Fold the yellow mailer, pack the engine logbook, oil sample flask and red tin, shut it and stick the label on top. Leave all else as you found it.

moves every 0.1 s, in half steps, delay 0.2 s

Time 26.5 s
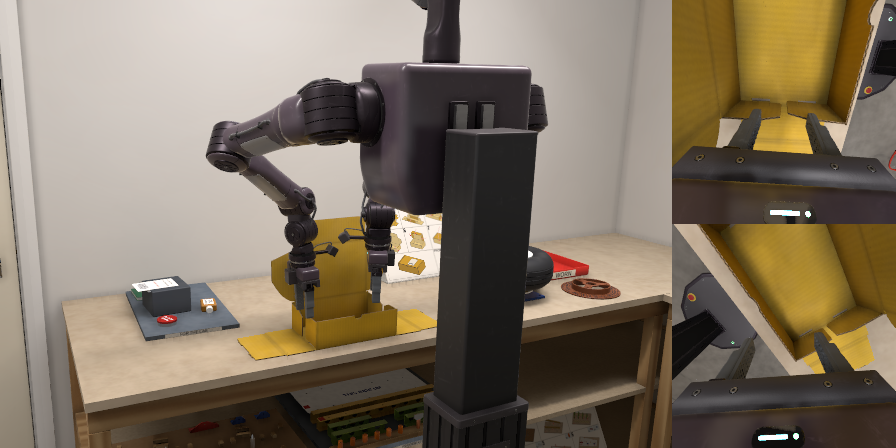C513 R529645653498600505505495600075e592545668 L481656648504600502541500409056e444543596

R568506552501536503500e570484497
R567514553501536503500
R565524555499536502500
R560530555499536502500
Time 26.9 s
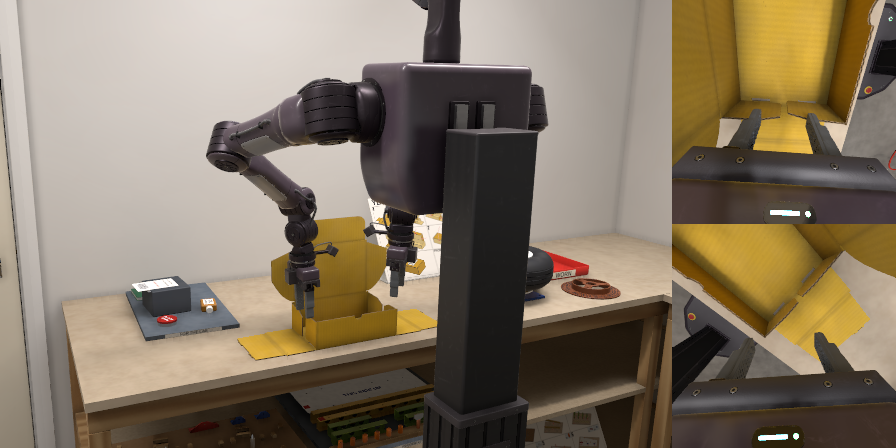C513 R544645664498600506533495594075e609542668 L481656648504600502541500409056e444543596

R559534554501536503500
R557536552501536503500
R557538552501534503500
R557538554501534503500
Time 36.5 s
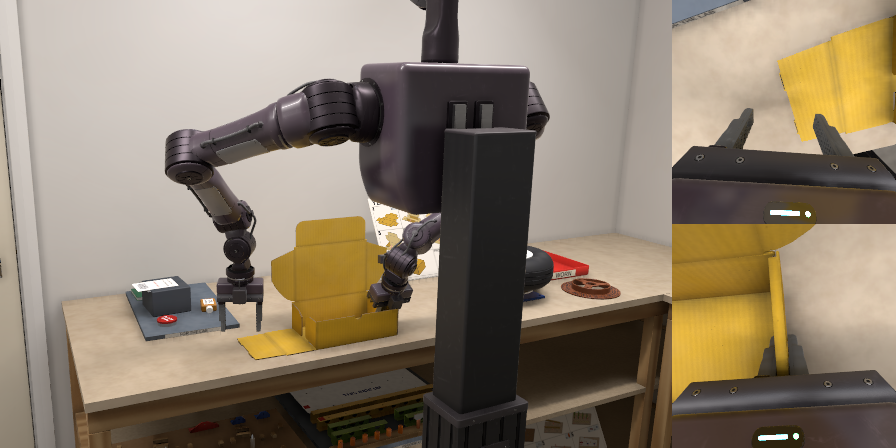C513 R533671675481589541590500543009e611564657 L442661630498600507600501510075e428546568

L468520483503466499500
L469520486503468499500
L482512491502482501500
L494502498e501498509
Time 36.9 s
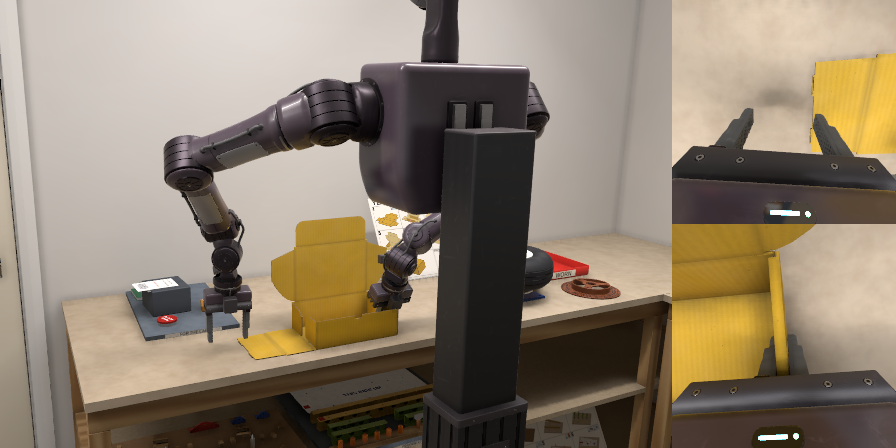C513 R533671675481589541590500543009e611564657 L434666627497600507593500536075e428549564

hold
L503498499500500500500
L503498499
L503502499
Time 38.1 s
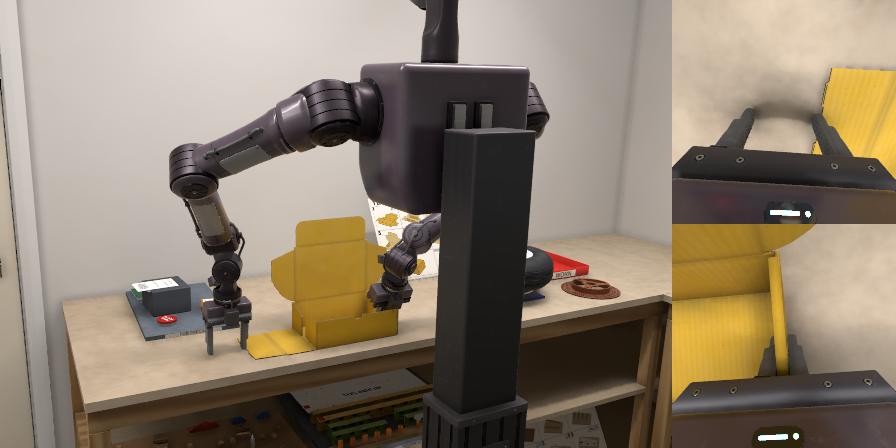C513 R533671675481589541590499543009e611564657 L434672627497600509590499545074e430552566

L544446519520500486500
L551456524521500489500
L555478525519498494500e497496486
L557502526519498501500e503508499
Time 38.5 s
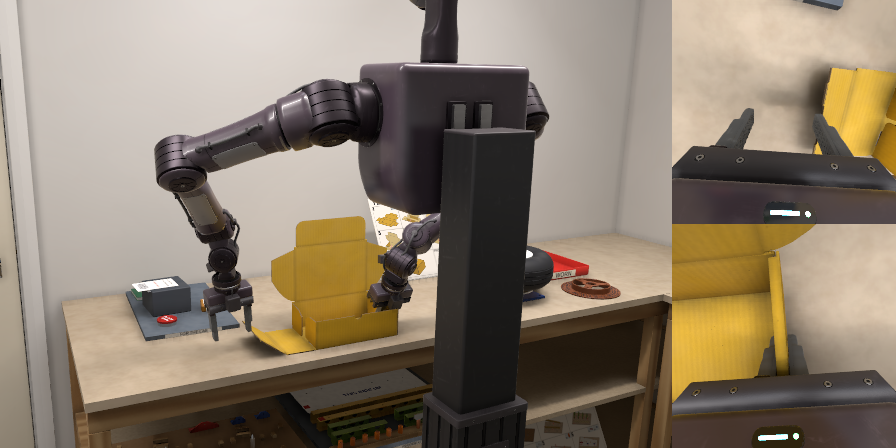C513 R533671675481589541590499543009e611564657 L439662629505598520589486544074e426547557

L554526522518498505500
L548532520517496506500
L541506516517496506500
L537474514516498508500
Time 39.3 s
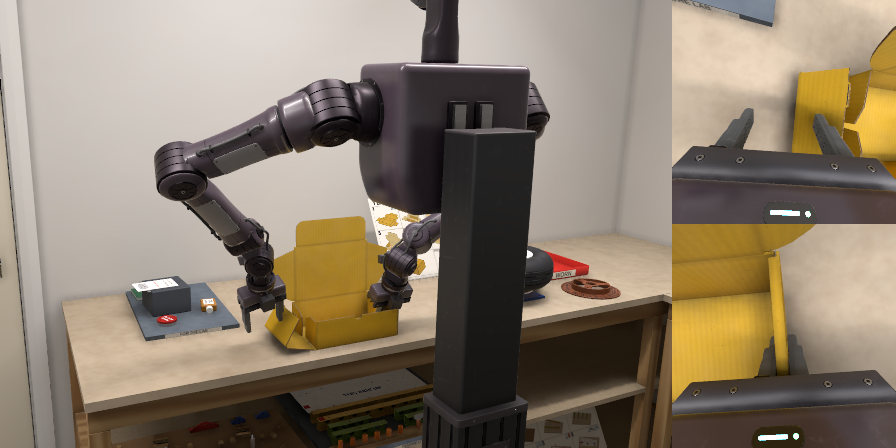C513 R533671675481589541590499543009e611564657 L457659638499589545588479543075e427551553

L560476529500500511500e513514550
L561486530498500512500e520522559
L557498526495500513500
L551508524493500512500
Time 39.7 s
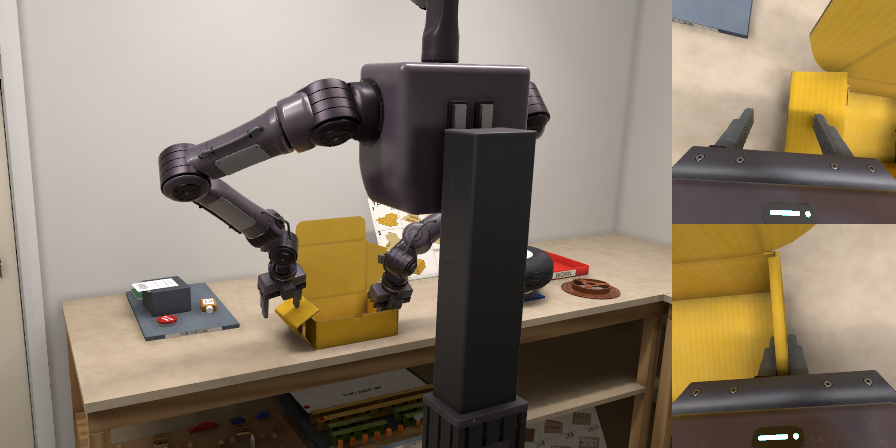C513 R533671675481589541590499543009e611564657 L468652643492587548589484544075e428552559

L543514521492500514500
L537518516492500516500
L524532509
L512546502499500504460e523514524
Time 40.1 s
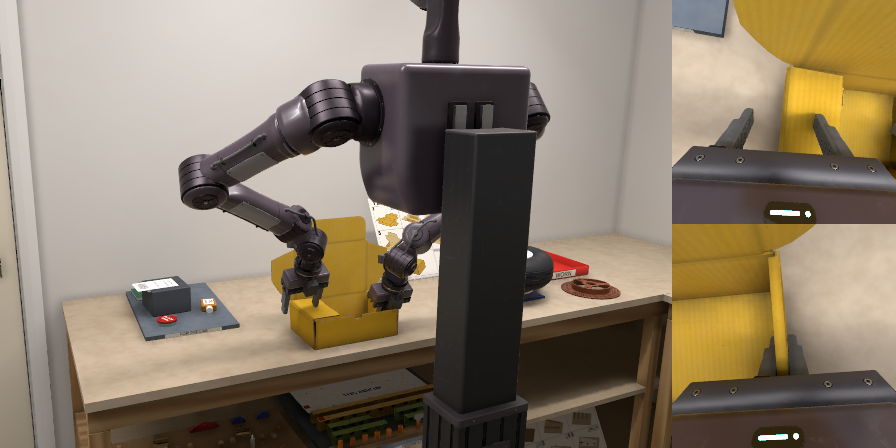C513 R533671675481589541590500543009e611564657 L479653649483588544590495544075e435559571

L499546497500500500460
L491540495500500500460
L488540493500500500460
L488538493499502502467
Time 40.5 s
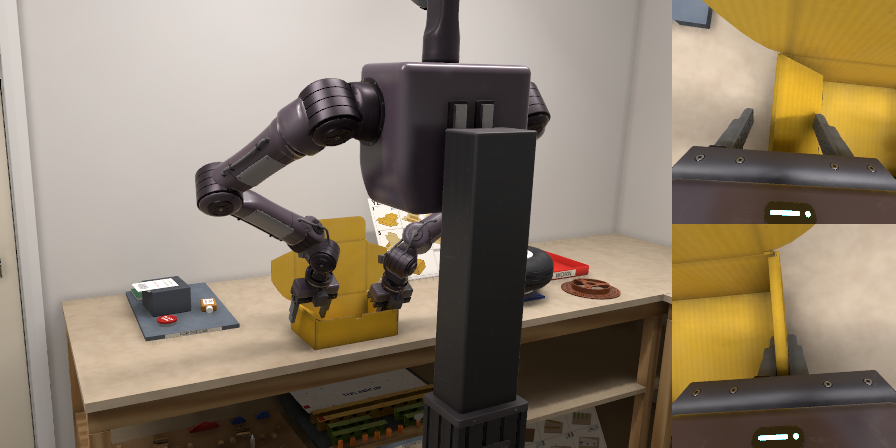C513 R533671675481589541590500543009e611564657 L482661651479588542590500544073e441563576

L493522495
L498508495500500500500
L497502497
L494500498500500500481
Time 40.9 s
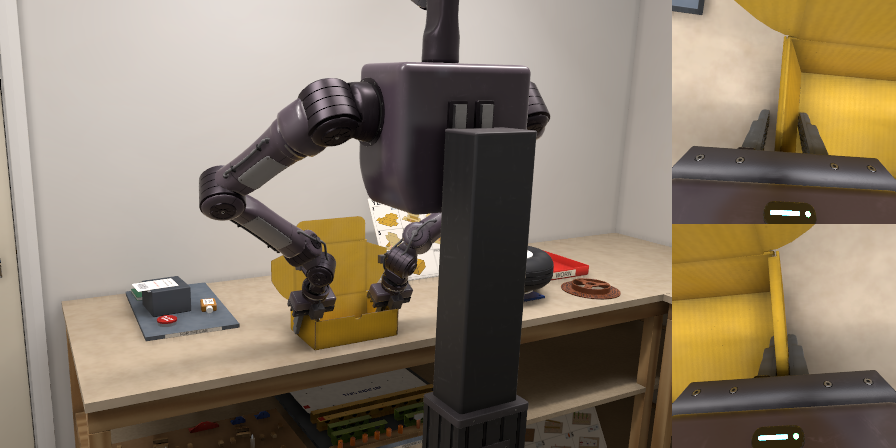C513 R533671675481589541590500543009e611564657 L481668650479588542590500544036e442565577

hold
hold
hold
L504500500
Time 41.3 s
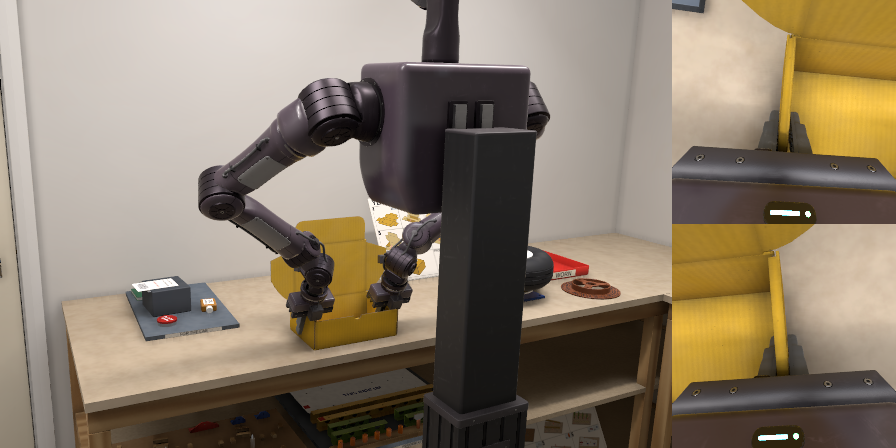C513 R532671675481589540590500543009e611564657 L480669649480588542590499544011e442565576

L504508500500498500496
L504518500500498500504
L506526500
L506532500
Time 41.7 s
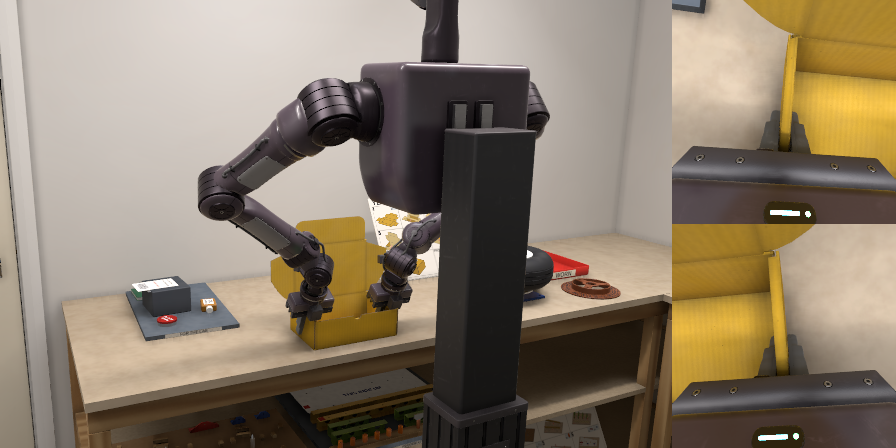C513 R532671675481589541590500543009e611564657 L480669649480588542590500544009e442565576

L506534500498500499500e516510515
L506538500
L506538500500500500504
L506538500
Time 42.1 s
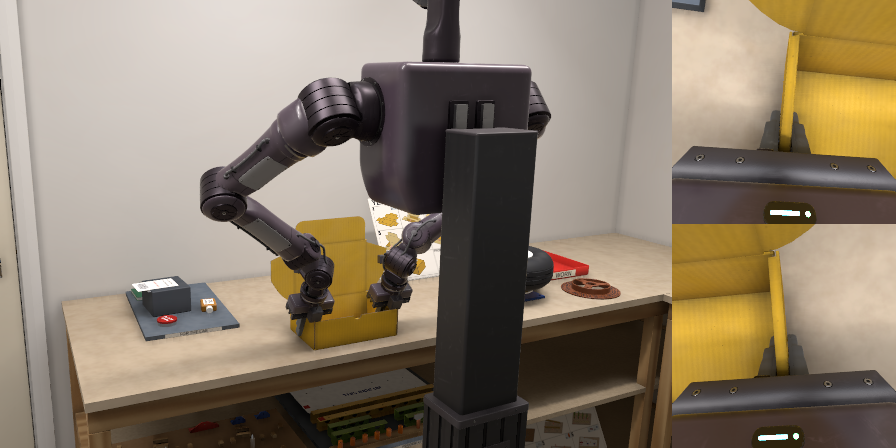C513 R532671675481589541590500543009e610564657 L480670649479588542590500544009e443565577

L506538500
L506538500
hold
hold
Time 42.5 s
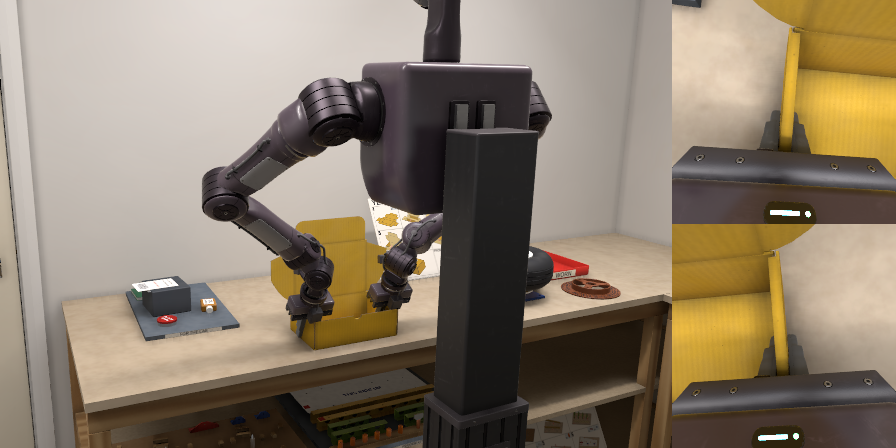C513 R532671675481589541590500543009e610564657 L480671649480589541590500544009e443566578

hold
hold
L506530502
L506524502
L506526502
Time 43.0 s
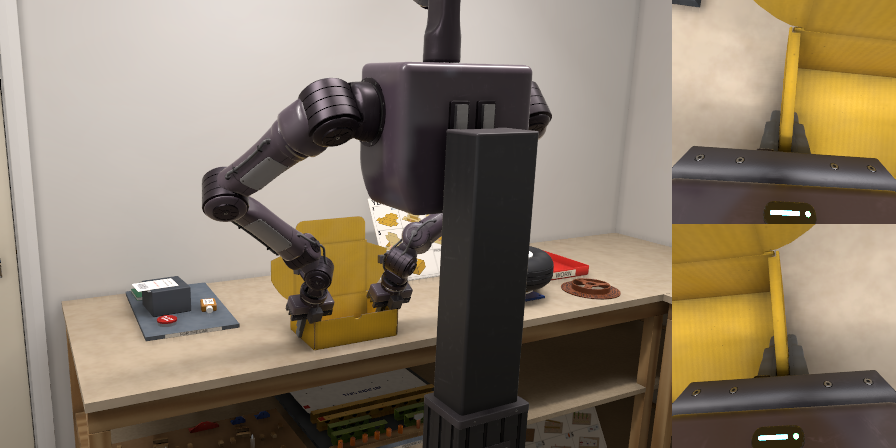C513 R532671674481589541590500543009e610564657 L480671649480589541590500544009e443566578

L506530502
L506534502
L506538502
L506542502
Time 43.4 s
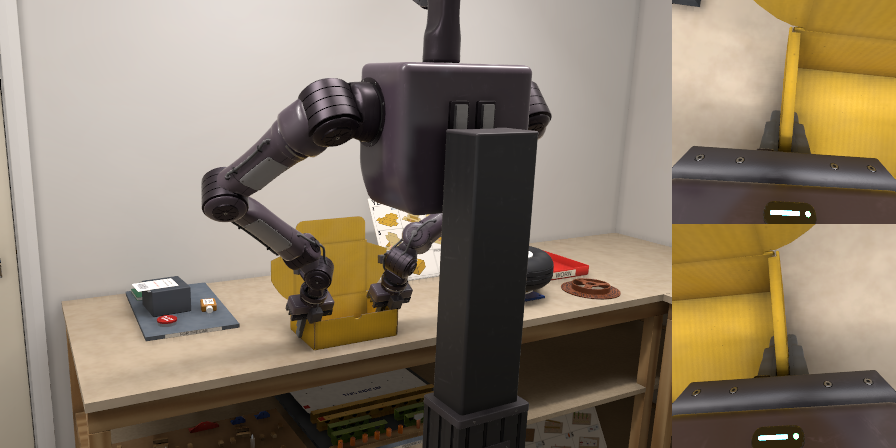C513 R532671675481589541590500543009e611564657 L480671649480589541590500544009e443566577

L506544502
R500502504500500500500 L500502504500500500500
R500498504
hold
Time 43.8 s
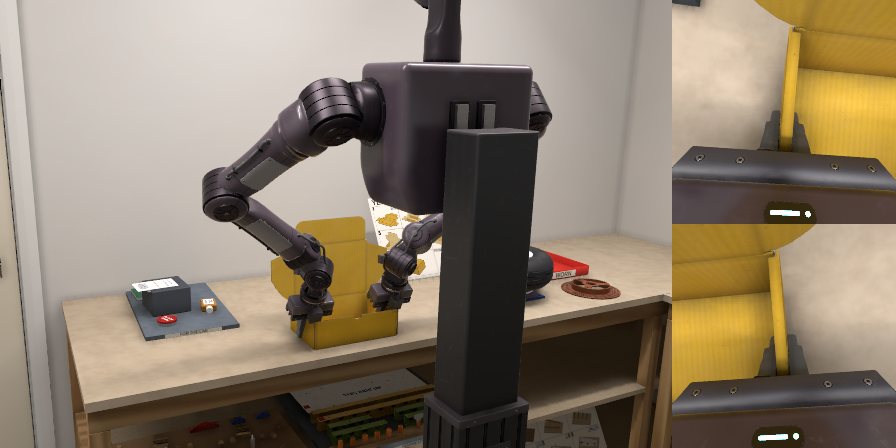C513 R533671674481589541590500543009e610564657 L480671649480589540590500544009e444566577

R501498496
hold
hold
B500502500
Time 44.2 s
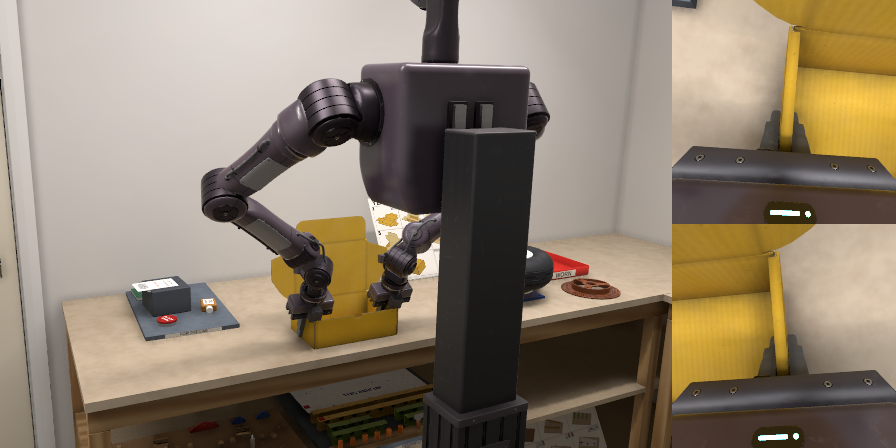C513 R533671676481589541590500543009e611564657 L480671650481590540590500543009e443566577

B499506499
B498511498
B497517497
B496523495
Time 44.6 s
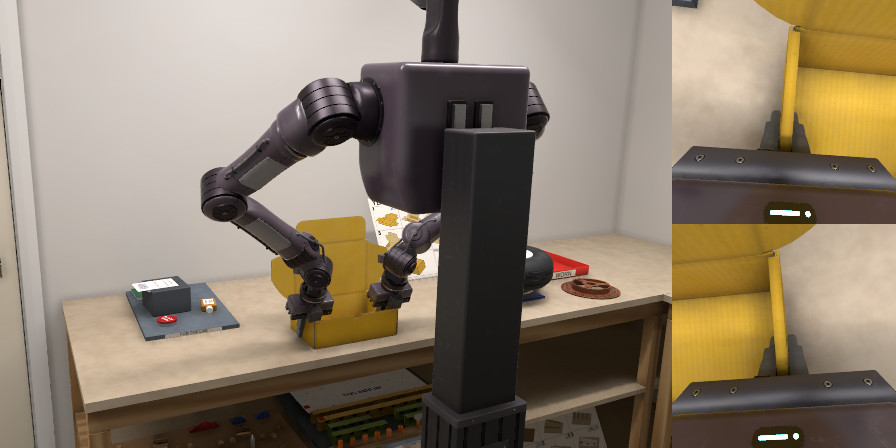C513 R532671675481589540591500542009e611564657 L479671650481590540590500543009e442566577

B495529494
B495534493
B495538492
B494542490
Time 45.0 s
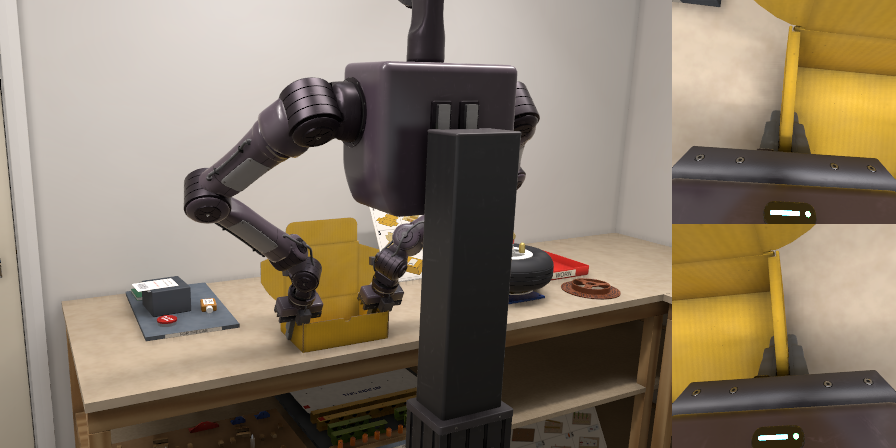C513 R525671668482589541591500541009e604564650 L472671644481590540591500542009e435566572

B493546490
B492550489
B492554488
B491557487
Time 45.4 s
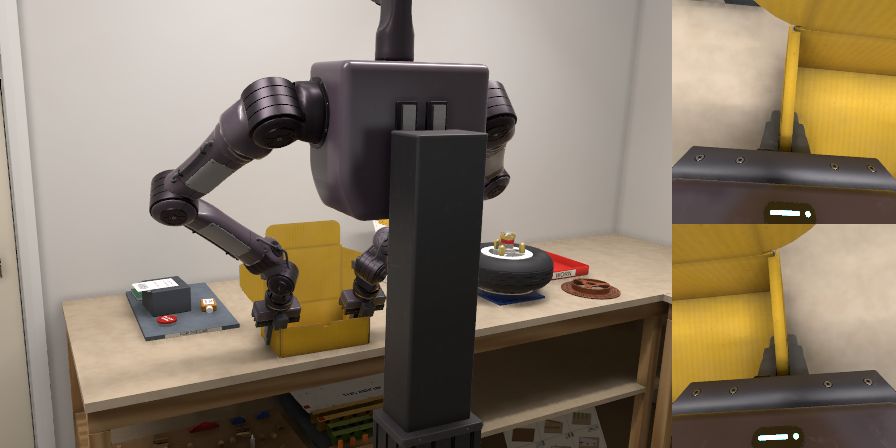C513 R512671659483590541592500538009e591564638 L458671636483590541592500539009e420566565

B491560487
B491562487
B491564486
B490565486
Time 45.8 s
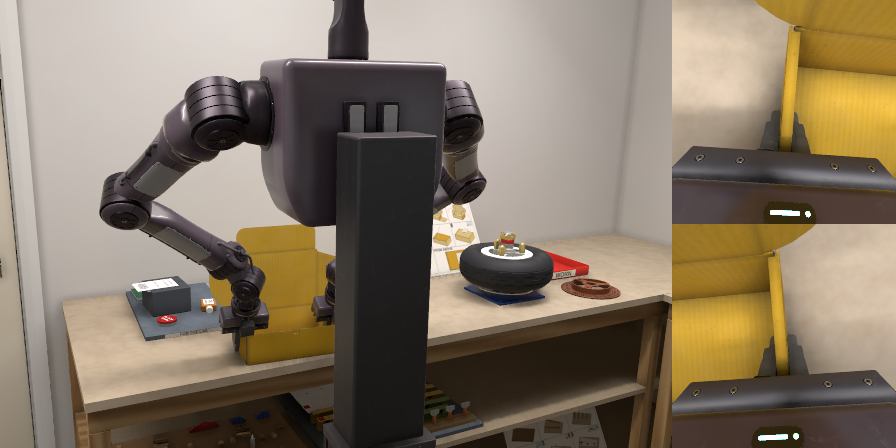C513 R494671645485589542594500535009e573564622 L440671625484590542594500535009e399566556

B490566485
B490566485
B490566485
B490565486
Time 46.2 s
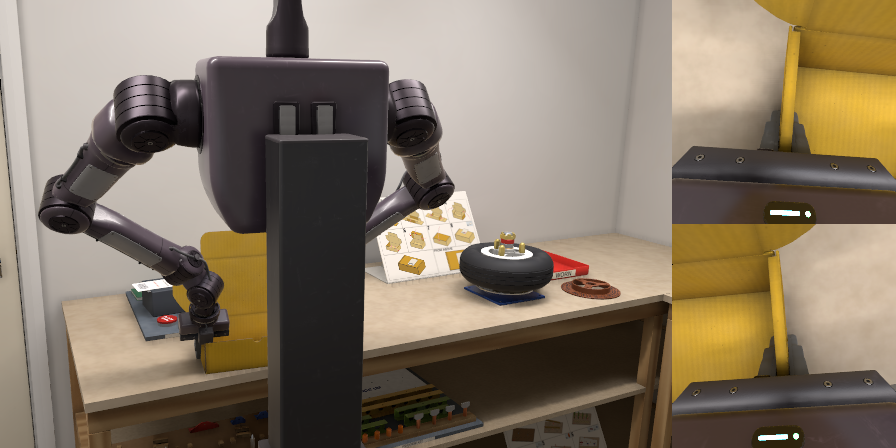C513 R474671631487590543595500530009e552564605 L418671613486590542595500531009e375566547

B491564486
B491563486
B491561487
B491558487
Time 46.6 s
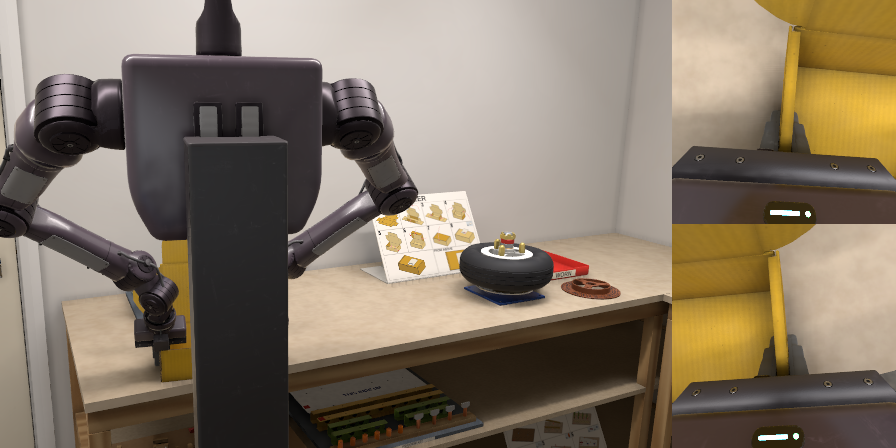C513 R453671619489590543597500526009e530564589 L397671603488590543596500527009e350566539

B492555488
B492552489
B493548490
B493544490
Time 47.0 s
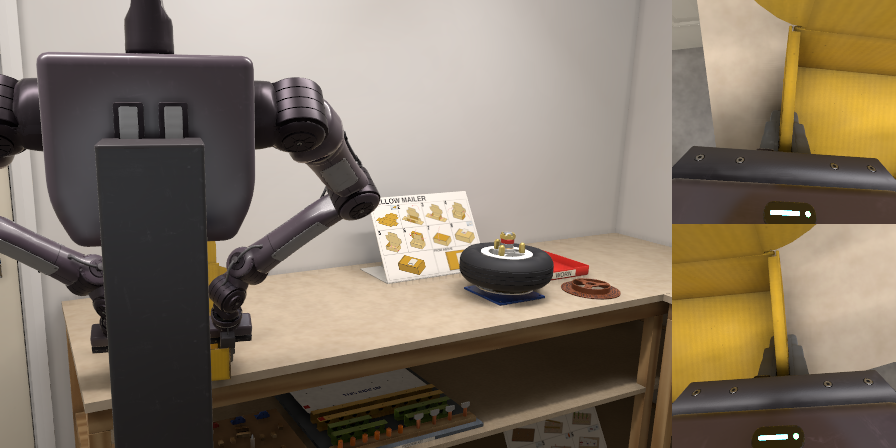C513 R434671608491590543598500522009e509564575 L377671595490590543597500523009e328566532

B494540491
B495535492
B495530493
B496525494
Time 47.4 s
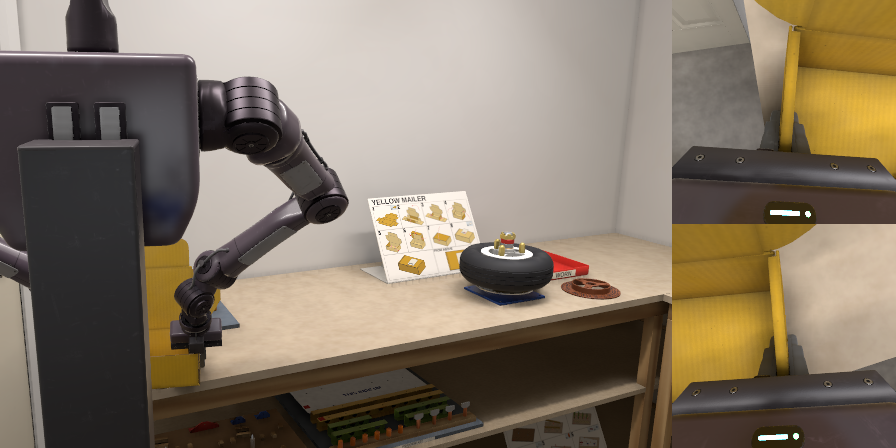C513 R420671601492590544598499519009e493564565 L362671589491590544598500520009e311566528

B497519496
B498514497
B498508498
B500504499
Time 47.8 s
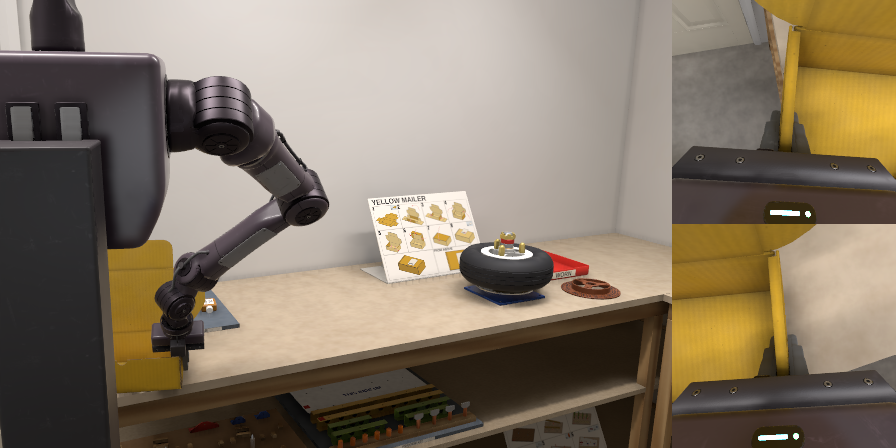C513 R412671597493590544598499518009e483564560 L354671586492590544598500518009e301566525

B501504496
B501508488
B502514480
B504521472
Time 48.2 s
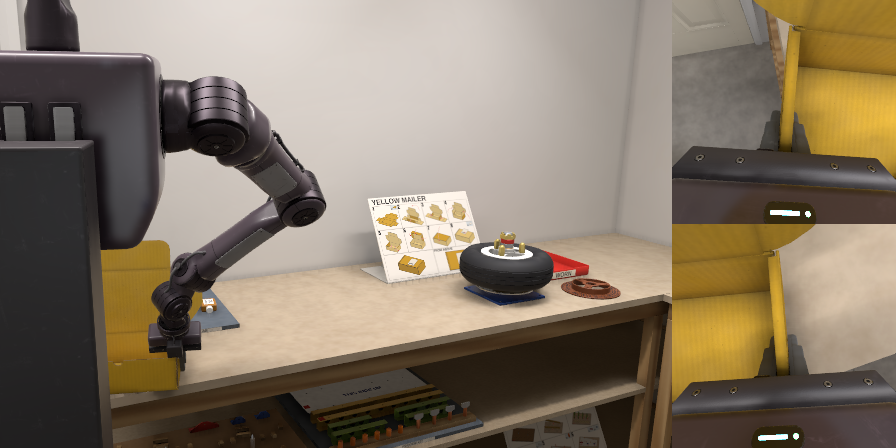C513 R411671596493590543599500517009e481564558 L353671586492590543598501517009e298566525

B505526465
B506531458
B507536452
B508540446
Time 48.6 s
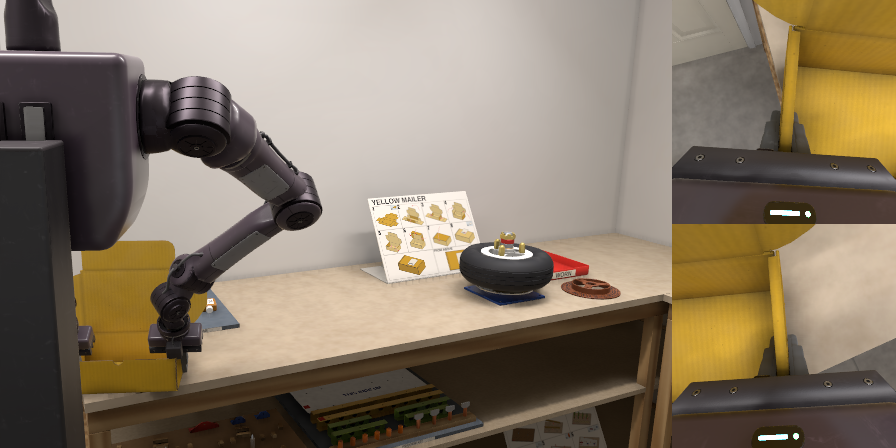C513 R413671595497590544600500508009e479564551 L354671590496590544600500508009e294566534

B509544440
B510547435
B511551430
B512553427
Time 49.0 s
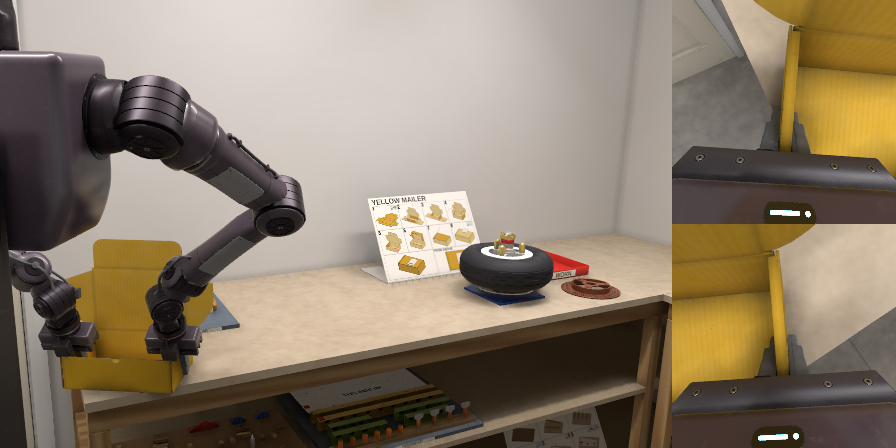C513 R414671592505590544600500490009e473564538 L356671597504590544600500491009e287566551

B513556423
B513557421
B513558420
B513559419
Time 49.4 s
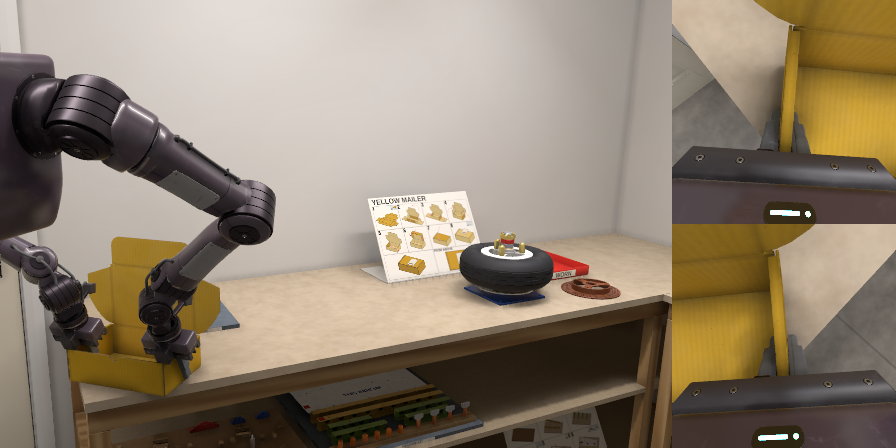C513 R416671587515590542595500467009e461564522 L361671606514590542595500468009e283566576

B513560419
B513559420
B513557421
B513555423
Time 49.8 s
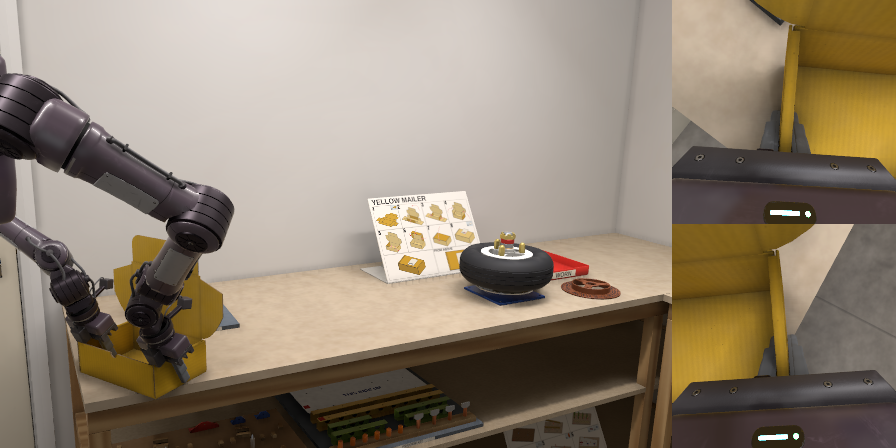C513 R416671582524590537584500445009e444564508 L367671614524590537584500445009e285566605

B512553427
B511551430
B511548434
B510545439
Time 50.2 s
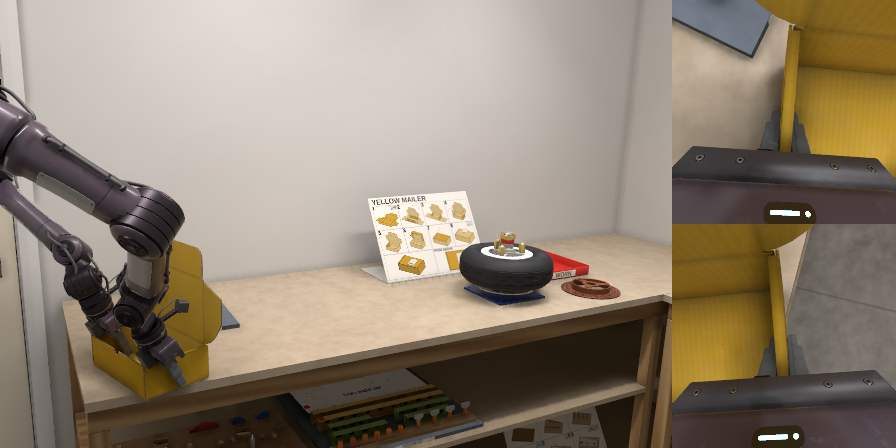C513 R416671578532590530568500427009e425564499 L376671620532590530569500427009e294566630

B508541445
B507536451
B506531457
B505526464
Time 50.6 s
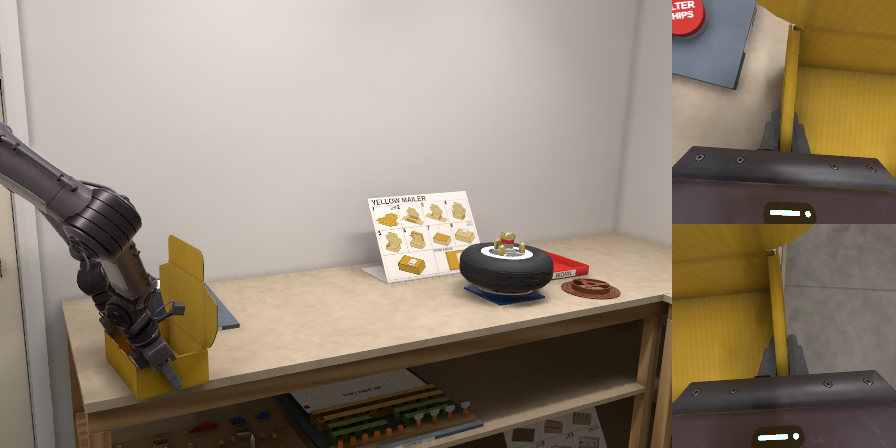C513 R415671575537590523554500416009e408564495 L383671624537590524554500416009e305566649

B503521471
B502515480
B501509487
B501504494
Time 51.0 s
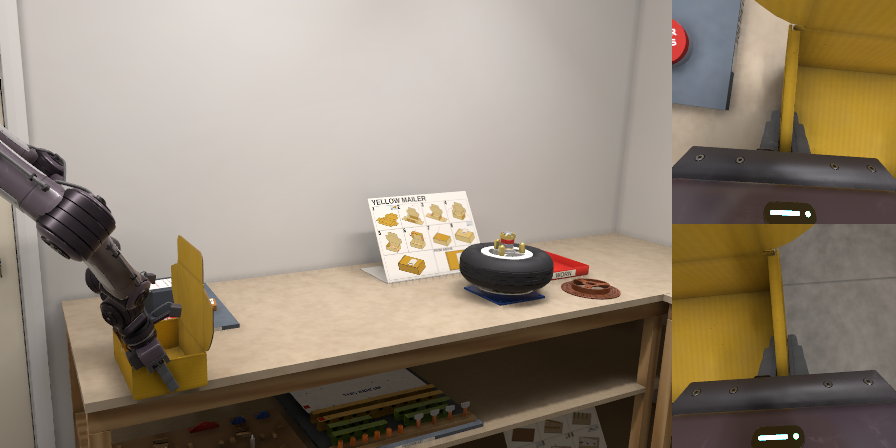C513 R414671573539590519545500411009e398564494 L387671625539590520545500411009e313566659

hold
hold
R501500498500500500521 L501500498500500500517
L498500499
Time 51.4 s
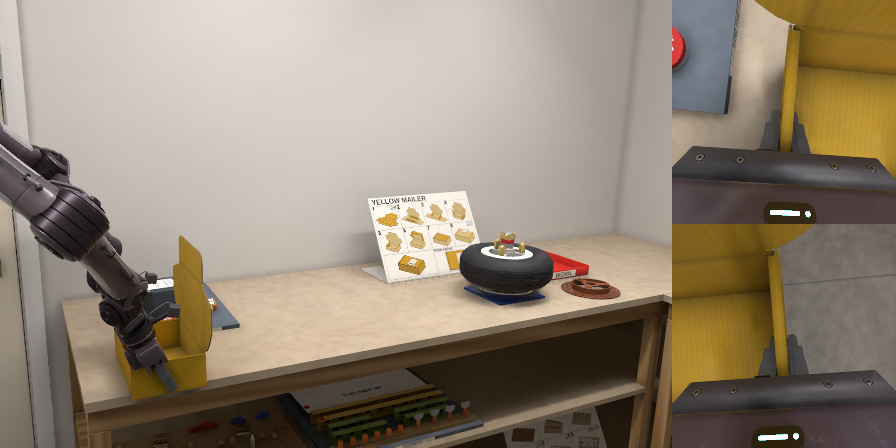C513 R414671572540590519543500410009e396564494 L388671625539590520544500410009e315566661

hold
hold
hold
hold
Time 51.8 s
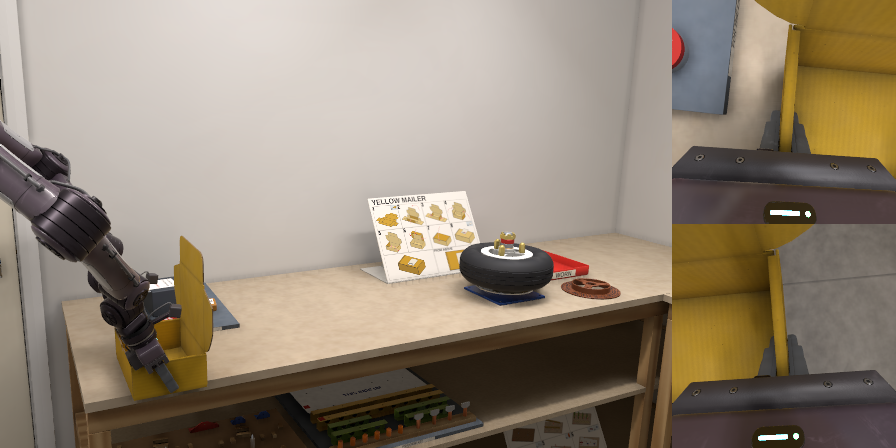C513 R414671572539590519543500410016e396564494 L388671625539590519544500410011e315566661

R496494499 L496496499
R493458497 L489460496
R493416495 L479418492
R491396495e511466466 L476398491e477472532
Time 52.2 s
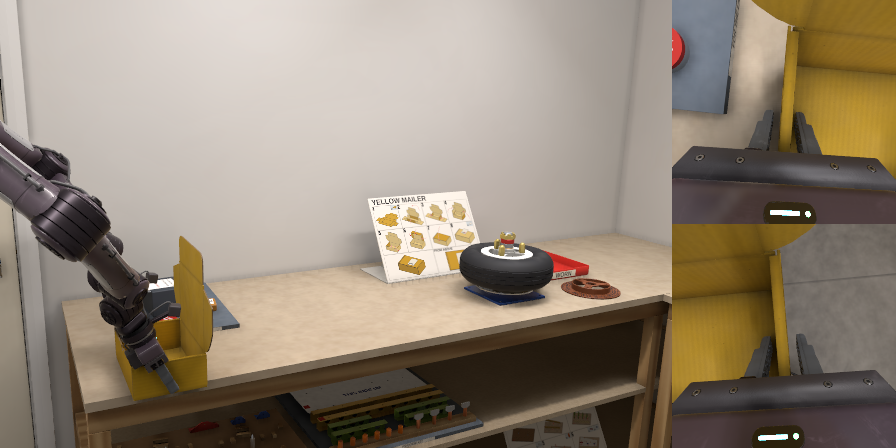C513 R413670572539590519543500410030e396564493 L388670624539590519544500410026e315566661

R490400492501496498500e511466472 L472400496500500500540e479474526
R497424490499484497500e508466473 L464422522499500502540e464472531
R504452491498472495500e506466472 L454448553499498504540e449464538
R505466491497464492500e504464472 L457468578498498506540e443458538
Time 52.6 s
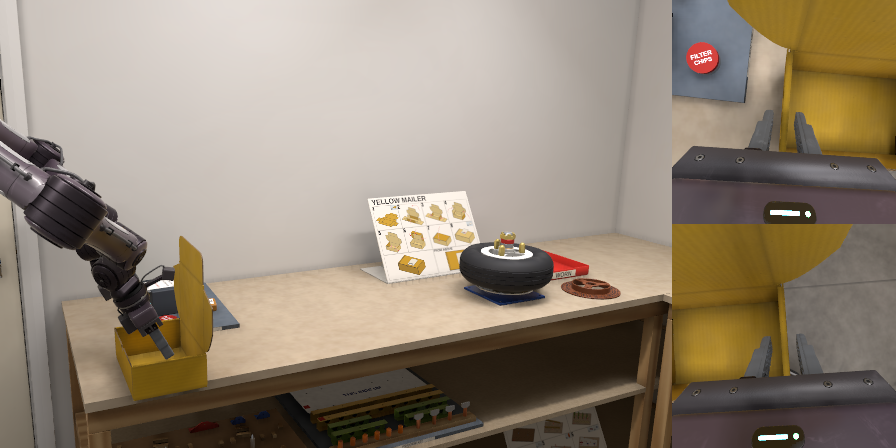C513 R412648571540589521546500411030e398557485 L382649623539590519544500410026e309561668

R506468490497464492500 L468480595497500507540e445456532
R507468488497464490500 L476486600497500507540e452458524
R505470487499464491500 L483486601497498507540e458462520
R505470487499464491500 L483486599497498507540e464464516
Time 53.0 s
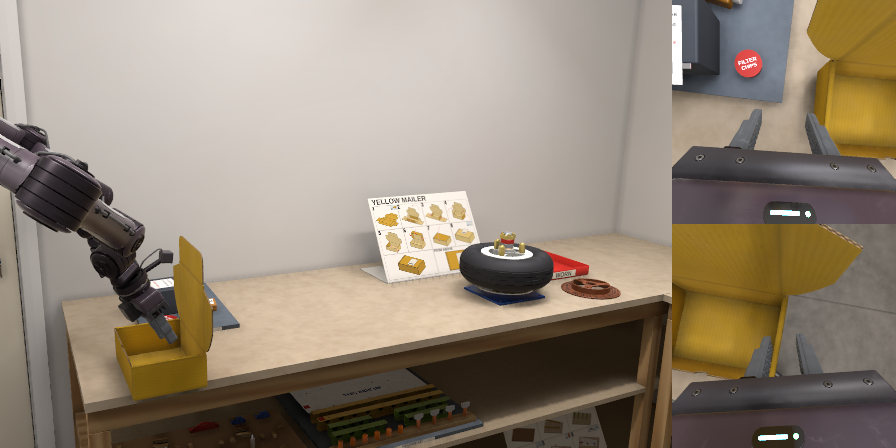C513 R413640569538588529567495426030e399549478 L374643642535592517544500410062e296552676

R507468488498464489500 L483486599497498507527
R507468488499466487500 L483484599497498507500
R505468487501466487500 L483482599495498507500
R508468486499466487500 L482478598495500507500
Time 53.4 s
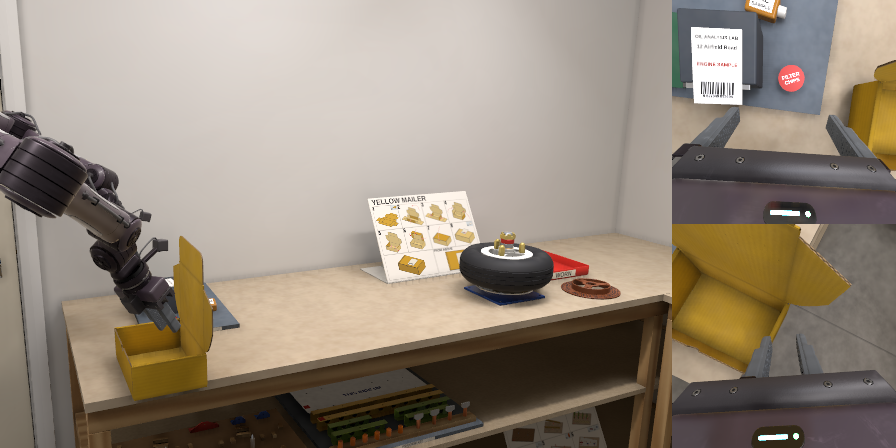C513 R415634566536585538584488448030e397542470 L371640664529594515545500411110e287544680

R505468487499466485500 L482474596497500507500
R505468487499466485500 L485468595497498507500
R508468486499466485500 L486462593497498507500
R507468488502466484500 L484460590497498507500
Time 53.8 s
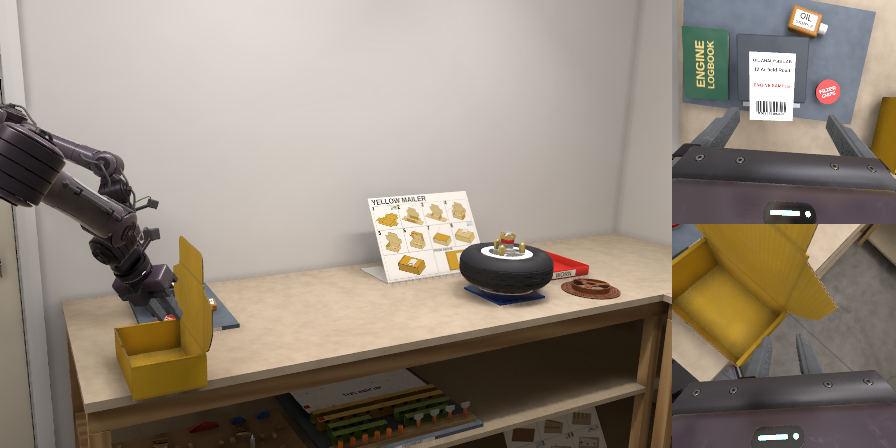C513 R417627563534582547593478471030e393537462 L367635686524596512546500411110e282539681

R505468487503468482500 L484460590497498507500
R506468485501468481500 L484460590497498507500e526484504
R506468485501468481500 L484460590497500507500
R507468488501468481500 L486460593499500508500
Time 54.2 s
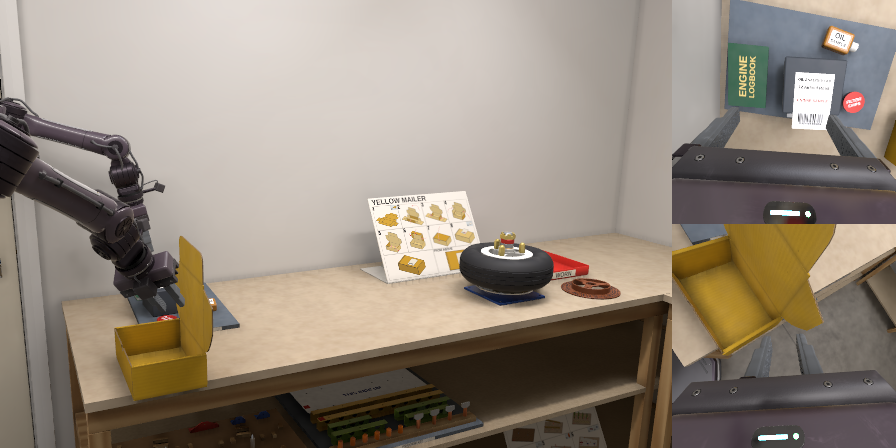C513 R419620561531577556594466495030e388532454 L364626707519598510547500412110e282535682

R507468488501470481500 L486462587499498508500
R506468485502470479500 L490474554
R506466485502470477500 L495490518
R506466485502470477500
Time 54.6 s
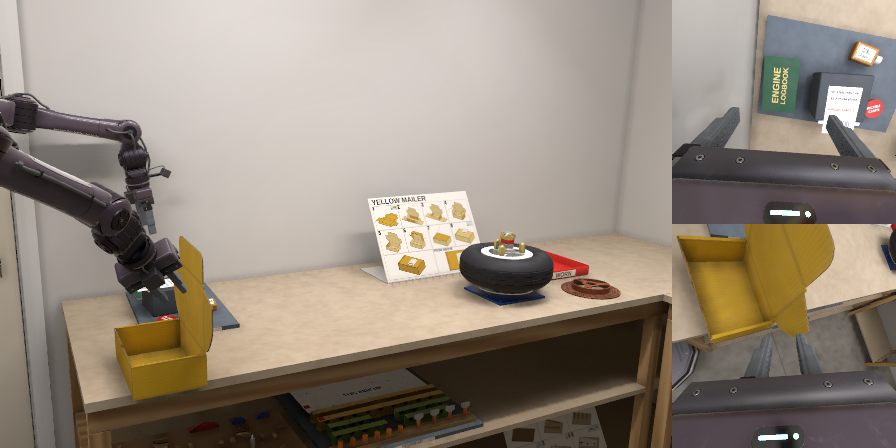C513 R420613558528572563586452517030e382529449 L361618726513599508548500412110e290533682

R503468486502472479500
R502480490501482485500 L497498497500500500500
hold
hold
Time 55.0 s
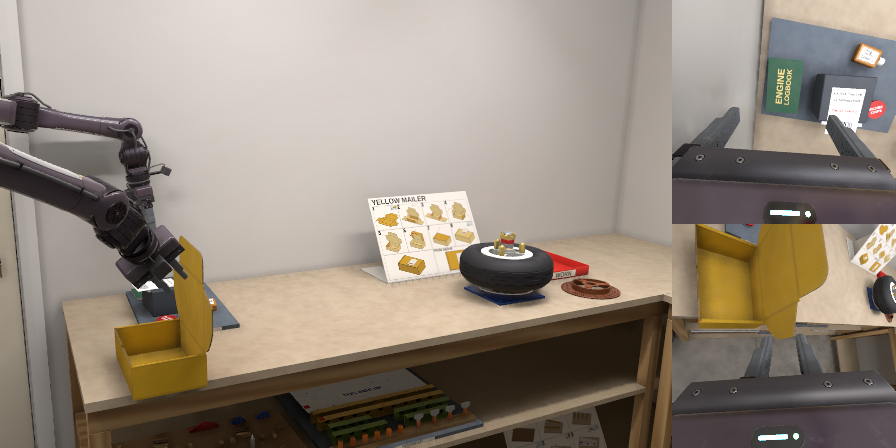C513 R422606556525567570572439533030e377527444 L361618727513599508548501412110e291532682

hold
hold
hold
R498498495
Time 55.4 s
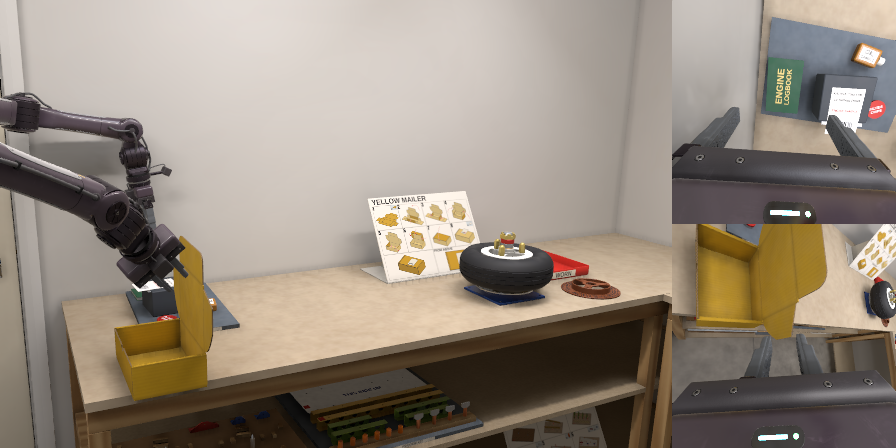C513 R422606556525567570571438534030e376526444 L361618727513599508547501412110e291532682

R497500492 L495498496
hold
hold
hold
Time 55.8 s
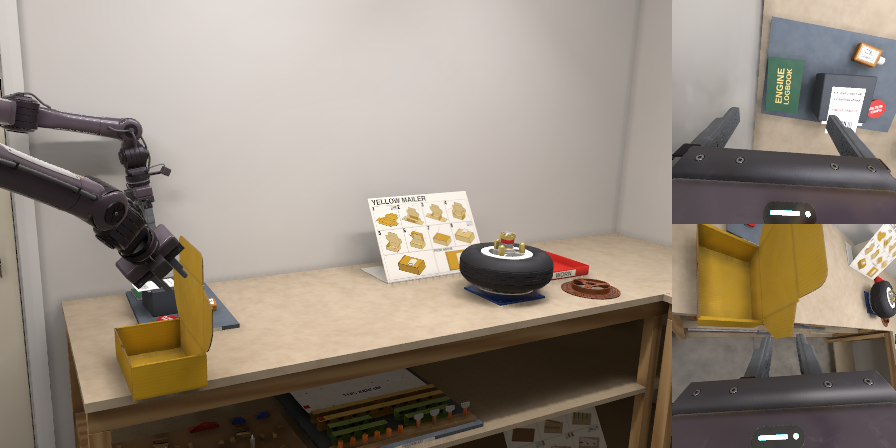C513 R422606555525567570571438534030e375526444 L360618727513599508547501412110e291532682

R498502499 L499502497
R498514499e505514504 L499514497e507514498
R497530497e505530504 L497528497e507530498
R499542497e507538505 L496540499e509540499
R499542497e509538505 L498542499e509540499
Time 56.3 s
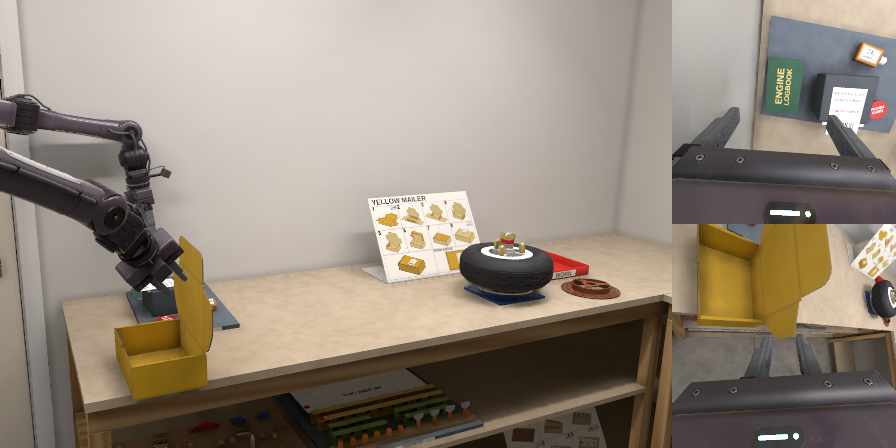C513 R421608555525567570571438534030e376527444 L360621727513599508547501412110e291533682

R498540499e507540505 L499540497e507540498
R498536499e505540504 L499536497e506540500
R497536497e504540501 L497536497e506540500
R499540497e504544501 L499540497e507544498
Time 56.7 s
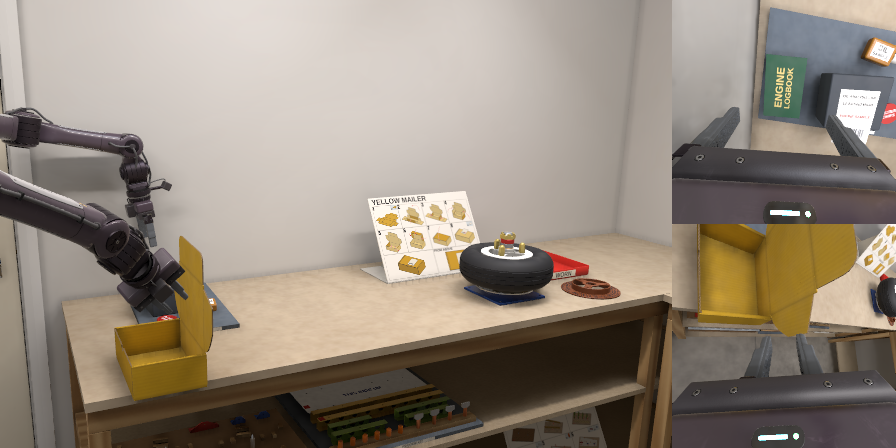C513 R421618555525567570571438534030e376536444 L360630727513599508547501412110e291542682

R499542497e503546503 L499540497e507546498
R499540497e503544503 L499538497e507544498
R499536497e503540503 L498536499e507538498
R498532499e504536501 L496530499e506536500
